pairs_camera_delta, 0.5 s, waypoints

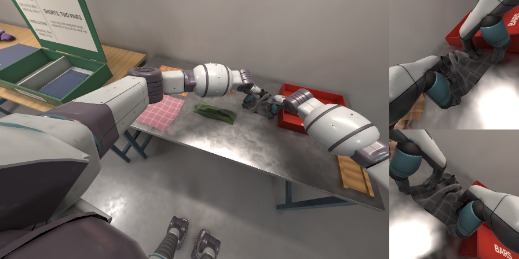R 461 -99 837, 1 53 85, 35 -79 50, 38, tips 20 29 153, 30 88 154, 6 87 154. L 339 -165 879, 1 54 84, -77 54 -34, 38, tips 21 -29 153, 30 -87 154, 6 -88 154. Base. Head 24 57. Camera 671, 0 -54 -84

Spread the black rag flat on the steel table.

R: position x=+1 y=+3 z=+2 rotation rx=+0.6 ry=-0.3 rz=-0.2 grip=-38 thumb thumb_x=+3 thumb_y=+22 thumb_z=-5 index index_x=+0 index_y=-16 index_z=-3 middle middle_x=+0 middle_y=-10 middle_z=-2 | L: position x=+1 y=+2 z=+3 rotation rx=+0.3 ry=-0.2 rz=-0.7 grip=-38 thumb thumb_x=+2 thumb_y=-25 thumb_z=-6 index index_x=+0 index_y=+18 index_z=-4 middle middle_x=+0 middle_y=+12 middle_z=-2 | head pan=-0.1 tilt=+0.0
